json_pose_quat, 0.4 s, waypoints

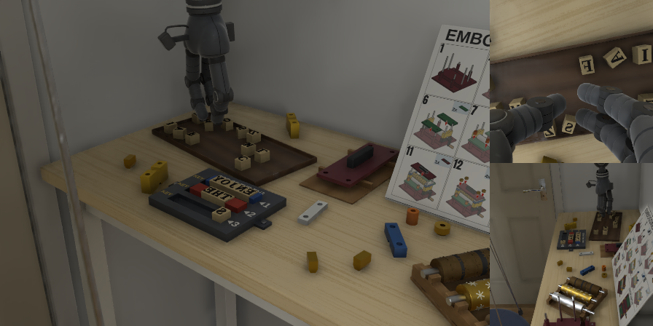R 753 -19 68, 3 -3 -100, 72 69 0, 10, tips 0 -17 176, 15 16 178, -15 16 178. Base. Camera -155 -378 423, 86 28 -43, 31 -95 -2
{"arm": {"position": [0.753, -0.019, 0.068], "rotation": [0.020, 0.394, 0.919, -0.008], "gripper": 0.010, "thumb": [0.000, -0.017, 0.176], "index": [0.015, 0.016, 0.178], "middle": [-0.015, 0.016, 0.178]}, "base": [0.000, 0.000, 0.000]}

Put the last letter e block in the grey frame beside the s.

{"arm": {"position": [0.817, 0.007, 0.068], "rotation": [0.034, 0.532, 0.846, -0.004]}}
